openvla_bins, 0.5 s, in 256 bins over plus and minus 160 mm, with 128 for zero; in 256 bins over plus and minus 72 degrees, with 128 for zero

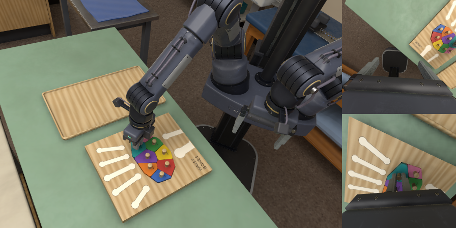R -111 100 872, -15 64 76, 48 -62 62, 13. L 237 61 720, -15 63 76, -93 -36 11, 110. Base. Camera 787, 16 -63 -76

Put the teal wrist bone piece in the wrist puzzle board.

127 128 129 128 128 128 0 128 128 128 128 128 128 255 128 128 128
